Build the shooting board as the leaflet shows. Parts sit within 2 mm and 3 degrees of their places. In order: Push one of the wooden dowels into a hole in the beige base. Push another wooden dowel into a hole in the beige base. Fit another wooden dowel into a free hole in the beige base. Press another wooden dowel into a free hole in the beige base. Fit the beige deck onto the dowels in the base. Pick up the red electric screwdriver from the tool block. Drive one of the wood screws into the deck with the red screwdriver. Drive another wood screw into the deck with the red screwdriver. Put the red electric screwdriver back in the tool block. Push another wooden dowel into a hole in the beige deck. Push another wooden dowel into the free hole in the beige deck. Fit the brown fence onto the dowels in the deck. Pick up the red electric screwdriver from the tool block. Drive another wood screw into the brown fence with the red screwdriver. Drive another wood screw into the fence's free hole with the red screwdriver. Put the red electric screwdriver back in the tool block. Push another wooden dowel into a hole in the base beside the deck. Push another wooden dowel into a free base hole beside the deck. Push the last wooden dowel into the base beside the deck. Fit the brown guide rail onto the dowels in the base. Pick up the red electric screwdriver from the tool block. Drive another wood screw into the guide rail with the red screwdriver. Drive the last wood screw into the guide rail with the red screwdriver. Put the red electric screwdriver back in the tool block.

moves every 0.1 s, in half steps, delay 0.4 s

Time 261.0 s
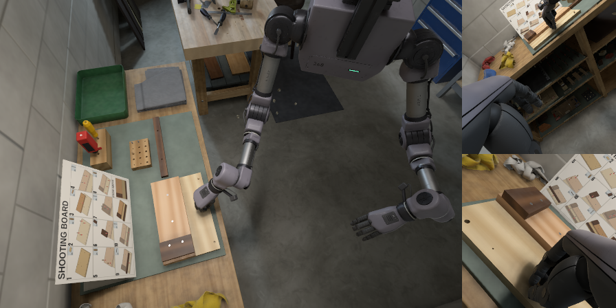C561 R483765334500600500412500452000t515539624i521553625m505551625r488543556l472540551e538713421 L636737311500600500597500524088t515505624i525402626m505402625r485401622l462406607e688705385

R499502501t500501500i500499500m500499500
R499500501t500499500i500501500m500501500
R499498501
R500492500t500499500i500501500m500502500
R500484500i500501500
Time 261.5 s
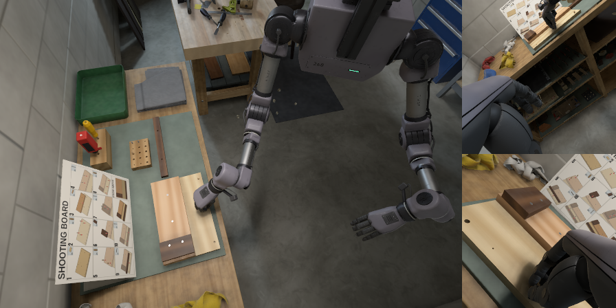C561 R483765334500600500412500452000t515539624i521553625m505551625r488543556l472540551e538713421 L636737311500600500597500524088t515505624i525402626m505402625r485401622l462406607e688705385

R496480499t500496500i500504500m500505500
R490480496t500495500i501507500m500508500r500498504l500498503
R480488492i500505500r500499505l501497505
R474498490i500503500r500499505l501498507
R481506494r500499506
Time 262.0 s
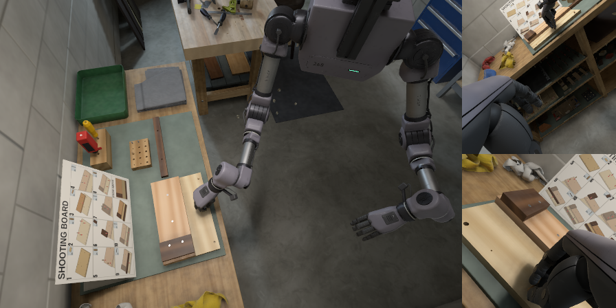C561 R483763335500600500412500452003t515537625i521555625m505554625r488543556l472540551e537714421 L636737311500600500597500524088t515505624i525402626m505402625r485401622l462406607e687705385

R493508499r500499505l500500504
R501514501r500499504
R503520503
R503522506
R506526508
